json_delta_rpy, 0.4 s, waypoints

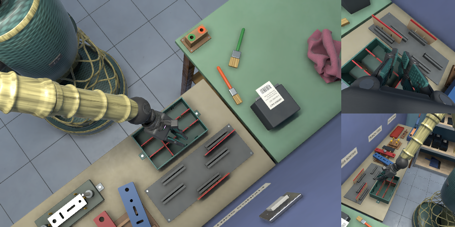R 727 84 120, 61 16 -78, 26 -97 0, 14. Camera 813 -39 1343, -13 14 -98, 75 67 -1

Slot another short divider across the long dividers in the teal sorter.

{"arm": {"position": {"x": 40.7, "y": 36.8, "z": -0.1}, "rotation": {"roll": 0.5, "pitch": -2.2, "yaw": 25.3}}}
